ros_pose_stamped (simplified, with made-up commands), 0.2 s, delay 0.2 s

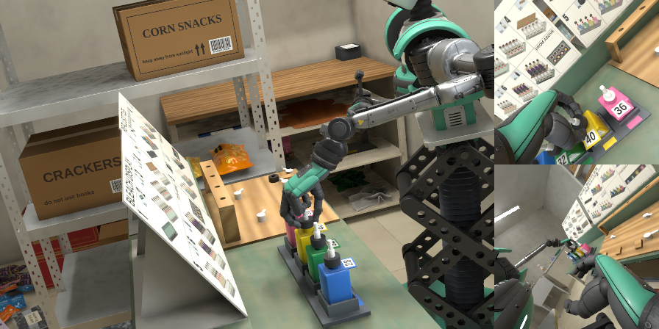R 197 -6 183, -59 80 -1, 80 59 -1, 51, tips 15 14 124, 24 80 126, 6 80 125, -10 40 66, -21 39 60. L 367 523 131, -1 4 -100, -97 -23 0, 24, tips 16 -26 124, 24 -64 125, 6 -65 125, -10 -43 56, -22 -42 51. Base. Camera 200 1676 707, 22 -91 -34, -97 -17 -17
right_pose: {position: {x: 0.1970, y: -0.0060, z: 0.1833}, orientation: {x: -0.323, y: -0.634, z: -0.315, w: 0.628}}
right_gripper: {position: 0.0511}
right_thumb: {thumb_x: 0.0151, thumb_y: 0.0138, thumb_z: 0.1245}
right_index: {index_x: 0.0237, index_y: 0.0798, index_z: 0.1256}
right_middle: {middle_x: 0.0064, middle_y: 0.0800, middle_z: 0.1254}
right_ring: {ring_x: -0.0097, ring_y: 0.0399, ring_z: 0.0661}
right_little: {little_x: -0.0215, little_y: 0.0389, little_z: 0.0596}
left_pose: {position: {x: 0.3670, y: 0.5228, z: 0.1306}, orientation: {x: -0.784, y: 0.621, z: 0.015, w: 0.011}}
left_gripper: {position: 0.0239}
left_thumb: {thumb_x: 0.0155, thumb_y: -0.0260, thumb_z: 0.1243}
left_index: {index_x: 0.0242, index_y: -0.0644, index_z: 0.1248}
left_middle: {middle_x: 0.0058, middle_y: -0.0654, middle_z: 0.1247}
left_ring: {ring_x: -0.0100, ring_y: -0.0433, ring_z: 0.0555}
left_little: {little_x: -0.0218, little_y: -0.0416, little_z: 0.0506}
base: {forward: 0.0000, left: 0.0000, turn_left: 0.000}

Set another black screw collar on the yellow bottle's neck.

right_pose: {position: {x: 0.1973, y: -0.0055, z: 0.1833}, orientation: {x: -0.323, y: -0.634, z: -0.315, w: 0.628}}
right_gripper: {position: 0.0510}
right_thumb: {thumb_x: 0.0154, thumb_y: 0.0134, thumb_z: 0.1245}
right_index: {index_x: 0.0237, index_y: 0.0800, index_z: 0.1256}
right_middle: {middle_x: 0.0059, middle_y: 0.0794, middle_z: 0.1254}
right_ring: {ring_x: -0.0097, ring_y: 0.0400, ring_z: 0.0661}
right_little: {little_x: -0.0214, little_y: 0.0392, little_z: 0.0598}
left_pose: {position: {x: 0.3679, y: 0.5259, z: 0.1283}, orientation: {x: -0.551, y: 0.834, z: 0.009, w: 0.017}}
left_gripper: {position: 0.0090}
left_thumb: {thumb_x: 0.0171, thumb_y: -0.0548, thumb_z: 0.1142}
left_index: {index_x: 0.0219, index_y: -0.0516, index_z: 0.1208}
left_middle: {middle_x: 0.0055, middle_y: -0.0507, middle_z: 0.1182}
left_ring: {ring_x: -0.0104, ring_y: -0.0428, ring_z: 0.0556}
left_little: {little_x: -0.0213, little_y: -0.0415, little_z: 0.0507}
base: {forward: 0.0000, left: -0.0002, turn_left: 0.000}
